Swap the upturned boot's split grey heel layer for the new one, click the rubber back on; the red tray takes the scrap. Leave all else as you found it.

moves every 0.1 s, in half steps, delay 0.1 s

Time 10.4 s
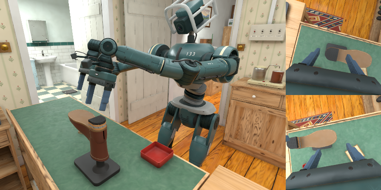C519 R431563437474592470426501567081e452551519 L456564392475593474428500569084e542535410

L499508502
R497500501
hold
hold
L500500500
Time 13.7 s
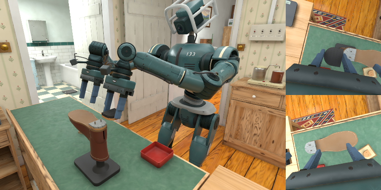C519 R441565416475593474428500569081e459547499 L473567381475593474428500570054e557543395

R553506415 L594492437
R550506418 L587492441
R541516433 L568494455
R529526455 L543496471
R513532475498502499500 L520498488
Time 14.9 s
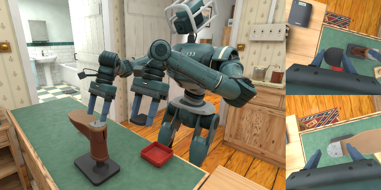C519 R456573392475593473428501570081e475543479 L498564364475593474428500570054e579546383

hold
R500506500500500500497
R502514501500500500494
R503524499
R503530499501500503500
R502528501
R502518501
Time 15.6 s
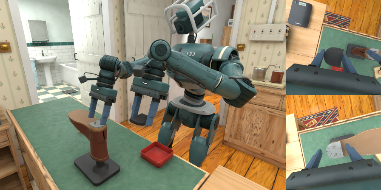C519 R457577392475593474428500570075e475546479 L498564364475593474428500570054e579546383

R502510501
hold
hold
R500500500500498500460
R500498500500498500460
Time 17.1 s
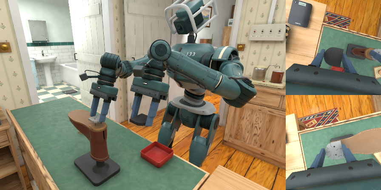C519 R457573392474593473428500569053e475544480 L498564364475593474428500570054e579546383

R559480525e491520513
R578494536e487526516
R590502540501498498500e486520517
R592514541501494498500e486518517
R586528538501488498500e483510518
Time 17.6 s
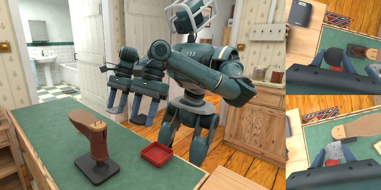C519 R473569399474593473427500569053e472548482 L498564364475593474428500570054e579546383

R578544533504480497500
R570554531503474499500
R565564527501468498500
R562570525501466498500
R559574525501466498500
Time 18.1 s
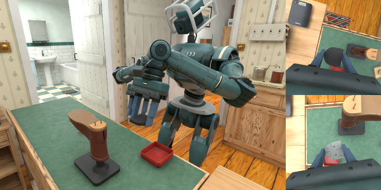C519 R493580408480593469416500554053e470555487 L498564364475593474428500570054e579546383

R559574525500464500500
R557572524500464500500
R558572523500464500500
R554574523500468500500
R548578521499472497500
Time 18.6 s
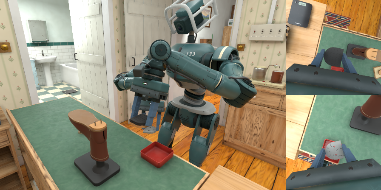C519 R510602414492593464402499521053e470566493 L498564364475593474428500570054e579546383

R535578515499480497500
R522576510500488500500
R509562505500494500500
R504544502
R500522500
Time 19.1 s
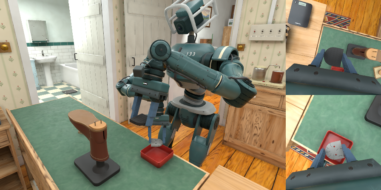C519 R516619417497593463400500507053e472575498 L498564364475593474428500570054e579546383

hold
hold
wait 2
R500508500
R500518500
R500534500
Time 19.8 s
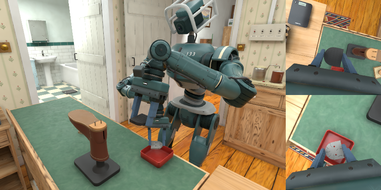C519 R516623417498593463400500507053e473576498 L498564364475593474428500570054e579546383

R500548500
R500556500
R500554500
R502540501
R500524500499500502516
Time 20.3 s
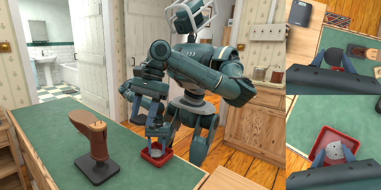C519 R516636417498593463400500507053e475581500 L498564364475593474428500570054e579546383

R500510500
hold
hold
R500498500
R500484500
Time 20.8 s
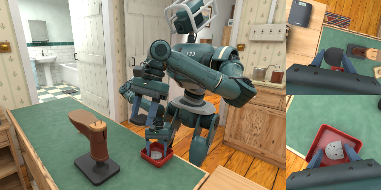C519 R516638417497593463400500507069e476582500 L498564364475593474428500570054e579546383

R500466500
R497438501
R492418502
R476422514501502498500
R458442527501506498503
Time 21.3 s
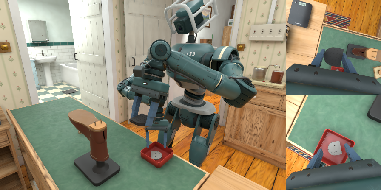C519 R515624418497593463400500507069e473578499 L498564364475593474428500570054e579546383

R436468542500508500500
R418486553502510501500
R409496558502510501500
R408498559500510500500
R410500560500512500500
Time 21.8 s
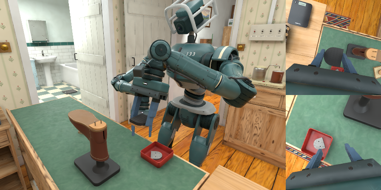C519 R498617429494593464401500515072e462573513 L498564364475593474428500570054e579546383

R410498560500512500503
R410498560500512500500
R408498559500510500500
R408498559502510501500
R407498561502512501500
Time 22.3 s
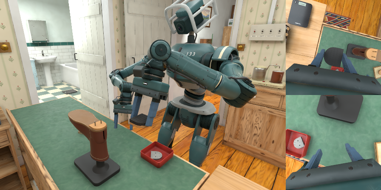C519 R471617446491593464403500525075e455568536 L498564364475593474428500570054e579546383

R407498561500512500500e495466572
R408500559500512500503
R408498559499512502500
R408498559500512500500
R407498561500510500500
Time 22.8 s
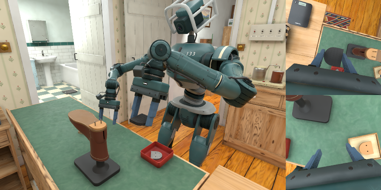C519 R447617462487593465407500536078e454560555 L498564364475593474428500570054e579546383

R410498560500510500500
R415506556501510503500
R426516548501510503500
R447530535500508500500
R468540521
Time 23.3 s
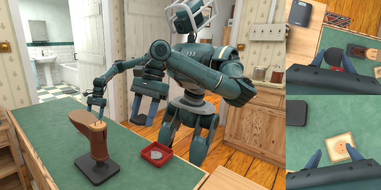C519 R425619476484593467410500544078e456555566 L498564364475593474428500570054e579546383

R485544510
R495538504
R499522502
R500508500
hold
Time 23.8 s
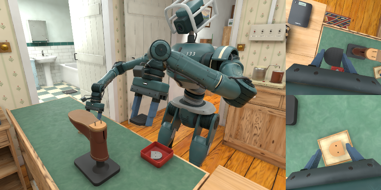C519 R423627478484593467410500545078e457558566 L498564364475593474428500570054e579546383

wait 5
R499502502500496500500
R495508504500490500500
R494514506500488500497
R496524503499490502500
R499532502499494502496
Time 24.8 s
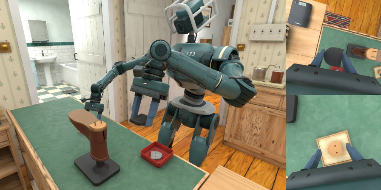C519 R422629479486593466408500539078e457558566 L498564364475593474428500570054e579546383

R499530502
R500520500
R500510500
hold
R500500500
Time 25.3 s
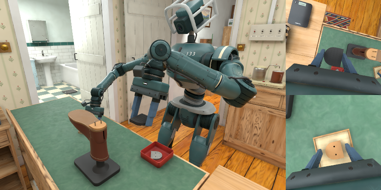C519 R422635479486593465407500537074e457561565 L498564364475593474428500570054e579546383

R500498500500500500460
R500498500500500500460
R500500500500500500460
R500500500500500500460
R501500498500500500490
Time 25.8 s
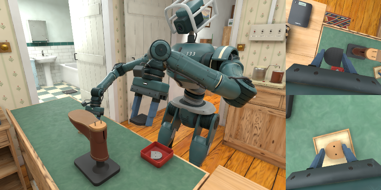C519 R422635479486593466407500537054e457560565 L498564364475593474428500570054e579546383

R501500498500500500490
R500498500500500500490
R500484500
R500464500
R500438496
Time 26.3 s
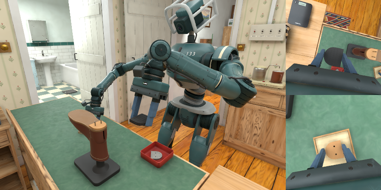C519 R422634479486593466407500537053e457560565 L498564364475593474428500570054e579546383

R503420490501504498500e492468507
R506408481501510498500
R512404470501514498500
R515402460500516500500
R518402455500520500500
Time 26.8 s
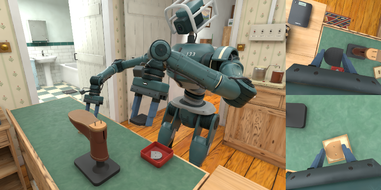C519 R423613475484593467410500543053e455553565 L498564364475593474428500570054e579546383

R520402451501522498500
R518402451501522498500
R518404451500520500500
R519408449500520500500
R523420442500518500500
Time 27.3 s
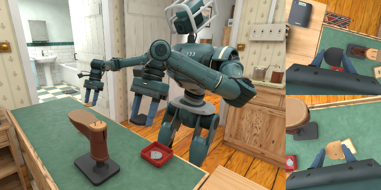C519 R428587463478593470419500559053e451549553 L498564364475593474428500570054e579546383

R525432434500514500500
R530448425500510500500
R533462418500508500500e500474409
R536480410500506500500e507480404
R539490403
